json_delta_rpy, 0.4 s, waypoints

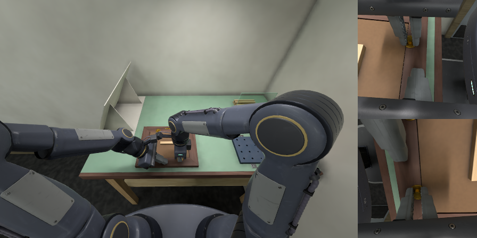R 349 -5 894, -9 1 -100, 100 1 -9, 11. L 330 65 895, 1 -65 -76, -100 -1 0, 0. Base. Head 0 46. Camera 52 1 1459, 70 0 -72, 0 -100 0

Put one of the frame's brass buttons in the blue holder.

{"right": {"position": {"x": 0.3, "y": 0.1, "z": 10.2}, "rotation": {"roll": 0.0, "pitch": -1.4, "yaw": 0.0}, "grip": 0.00}, "left": {"position": {"x": -0.3, "y": 0.3, "z": -4.7}, "rotation": {"roll": 0.4, "pitch": 0.1, "yaw": 0.6}}, "base": {"forward": 0.0, "left": -0.8, "turn_left": 0.0}, "head": {"pan": 0.1, "tilt": 0.0}}
